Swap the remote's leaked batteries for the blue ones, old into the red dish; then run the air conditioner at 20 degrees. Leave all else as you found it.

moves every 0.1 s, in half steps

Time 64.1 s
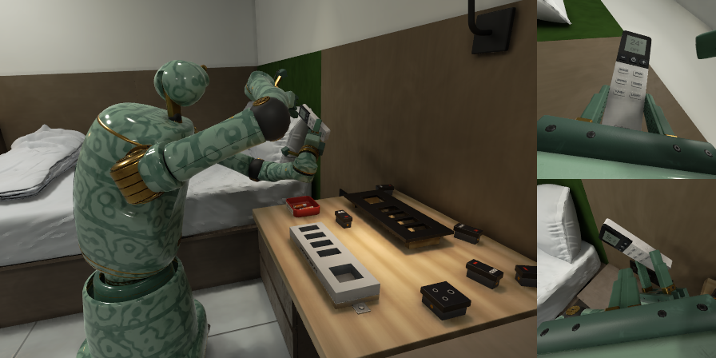C518 R524530523554549569582486445000e500518415 L545540529530449580512419443051e486584542

R522508542504496493500 L516482509499476507500e513488464
R524514539504498495500 Le503496487
R524520536 L498498499
R524518531
R514512520
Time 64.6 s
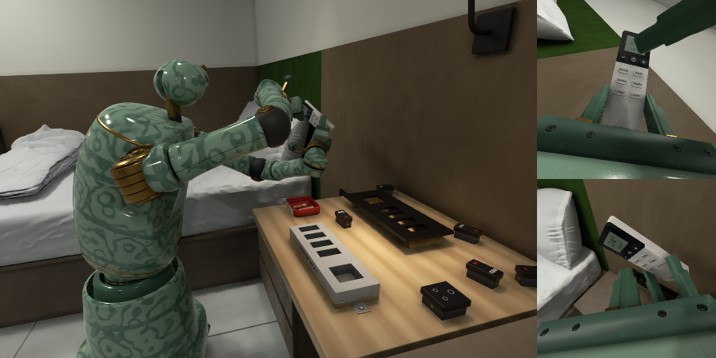C518 R531534533554545571583485446000e501523423 L547538530523450583521419446051e488582537

hold
R498498499
hold
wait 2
L497496500
hold
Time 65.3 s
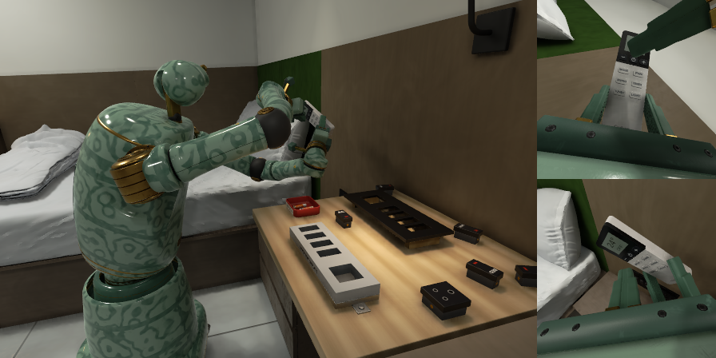C518 R532535534554545571583485446000e501524424 L547538530523450583521419445051e488582537

L497496500
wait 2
R505494515499502502500
R512490529497502503500
R518490531497502503500
R517492520
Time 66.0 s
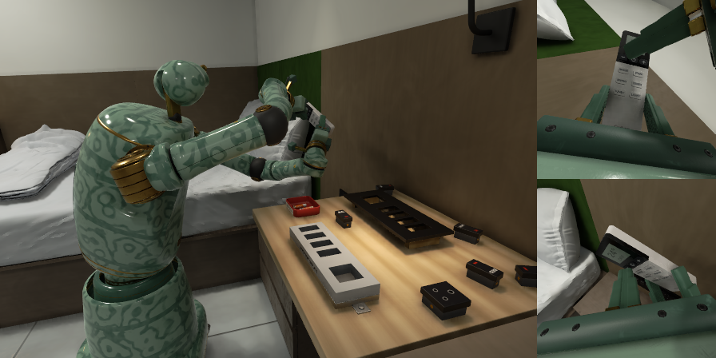C518 R534534539554547570582485445000e499523430 L547538530523450583521419446051e488582538

R502496501
R482502490
R480512499
R488522514
R505516522
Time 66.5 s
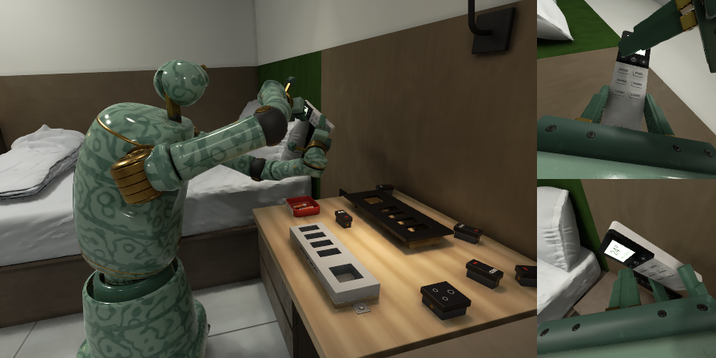C518 R533536540555547569582485445000e499524430 L547538530523450583521419445051e488582538

R514502517
R500498500
R485500490
R495498496
R512496508
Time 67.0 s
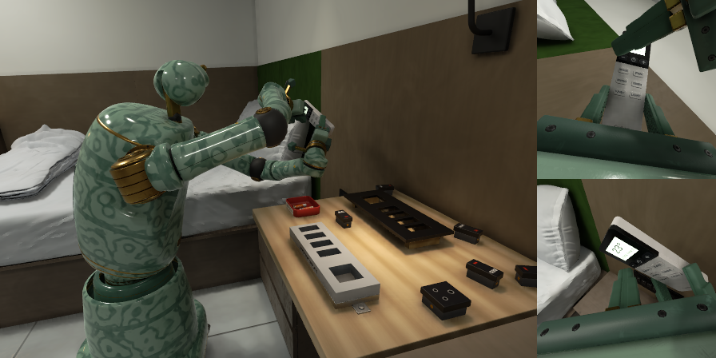C518 R533537541555547570582485445000e499525431 L547538530523450583521419445051e488582538

R502498504
R485500493
R494498498
R512496508
R503500503
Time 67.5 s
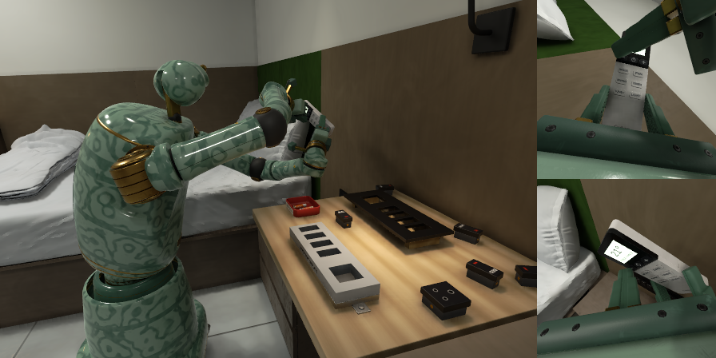C518 R534537541555547569582485445000e499525432 L547538530523450583521419445051e488582538

R485500490
R494498495
R511496509
R503498505
R484500491
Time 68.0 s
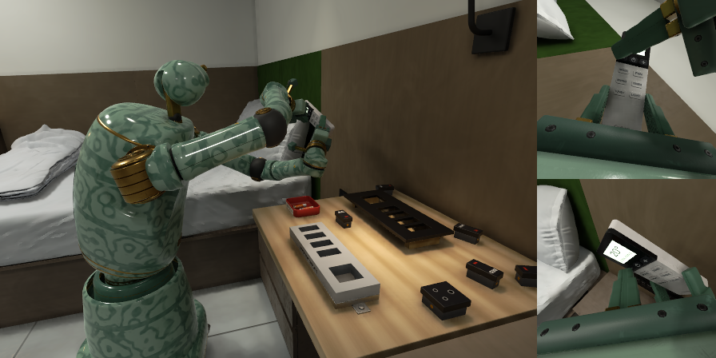C518 R534537542555547569582485445000e499525432 L547538531524450583521419446051e488582538

R482500487
R491500495
hold
R497498500
hold
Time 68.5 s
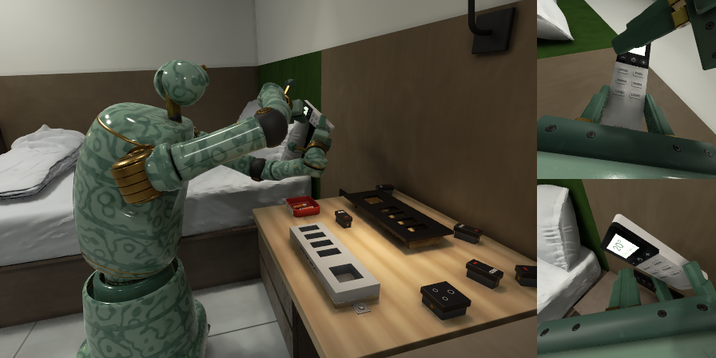C518 R532537540555547570582485445000e500525431 L547538530523450583521419445051e488582538

hold
hold
hold
hold
hold
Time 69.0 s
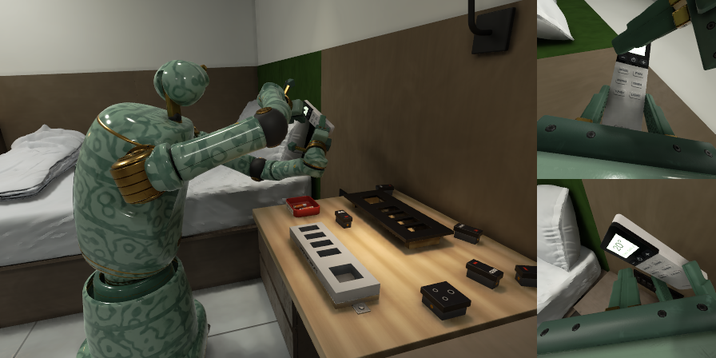C518 R532537540555547570582485445000e500525430 L547538530523450583521419445051e488582538

R494494495
R480478475
R464462456504496501510 L496504505499500502500
R462448452512490505508 L488540524485496508500
R470444458518486510503 L481582547470490517500
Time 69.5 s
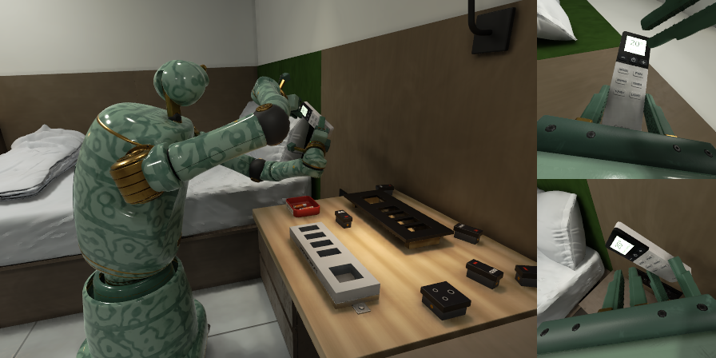C518 R526530533552545573584488447006e501522422 L546541532524454586523417449051e486585538

R480440467524480515500 L478606560465488523500
R483436470530476518512 L475610563464490524500
R485432471533476517500 L474608564462490526500
R485430471533476517507 L475608563462490526500
R485428471533474517500 L474608562462492526500
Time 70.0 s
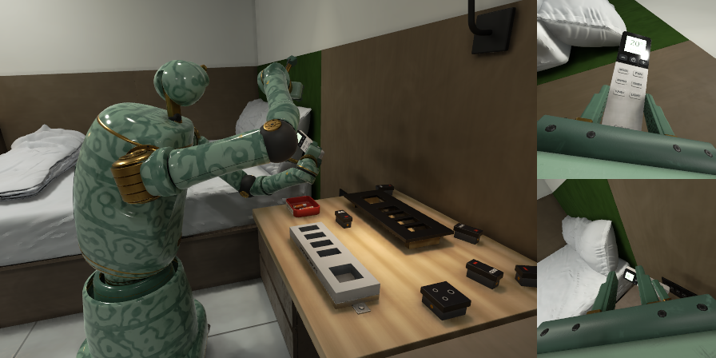C518 R522516526533532589592511463029e504530410 L541567547522486596544413477051e475600537

R486428467534474519508 L475608560464494527500
R485430469534476519500 L476608561464496530500
R485430469533476517508 L476606561464496530500
R485428469534476516500 L475604560467498530500
R486428467534476516508 L476602559468500531500
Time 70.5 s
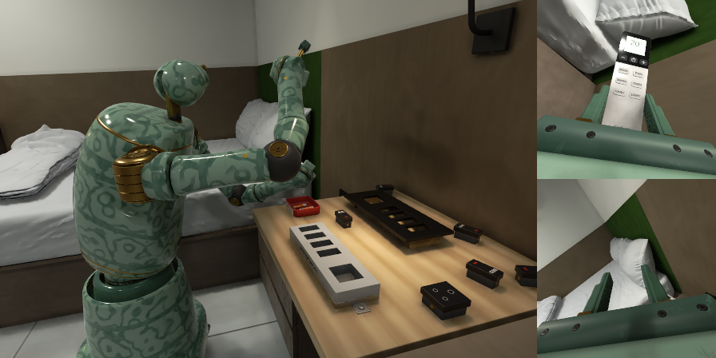C518 R518495516506503600593535494045e505541408 L535598565516527595568427509051e464609539

R486430467533474517500 L476602559468500531500e471516531
R487428466533474517507 L476602559470500529500
R486428464534476519500 L476602559471502531500
R486434467531478516500 L478600557470504532500
R490458478521486510500 L478598557471506533500
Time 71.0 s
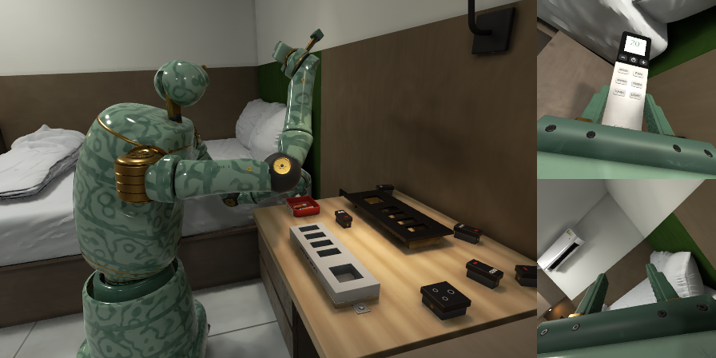C518 R515477507486473595585547526060e505548414 L529626581505555584586455525051e457612548

R495484493 L479600556473506532500
L479598556474508530500
L479596556474508530500e502480549
L481596553477508530500
L484592544479508527500
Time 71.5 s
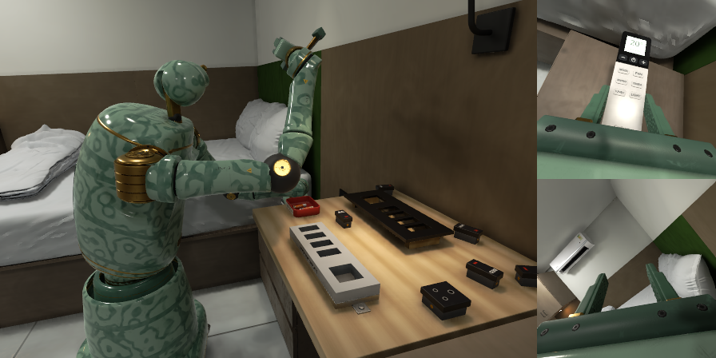C518 R515475506484470594583547529060e505549415 L523653596490572569596488526051e457608559

L489584528486506517500
L495572512495504506500
L499544502
L501514498500502500500
hold
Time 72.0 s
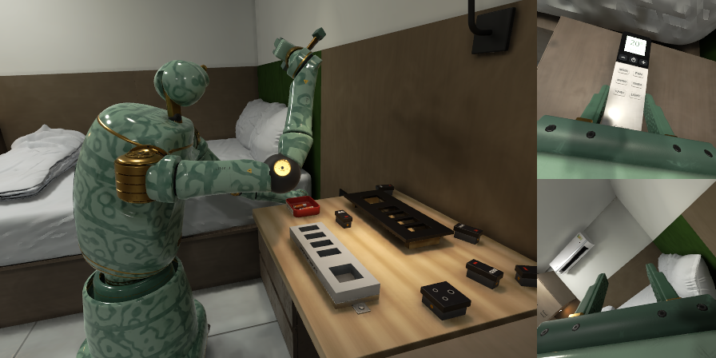C518 R515475506484470594583547529060e505549415 L522669600486575565597498524051e461605560

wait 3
L501496498
hold
hold
L498498499
hold
hold
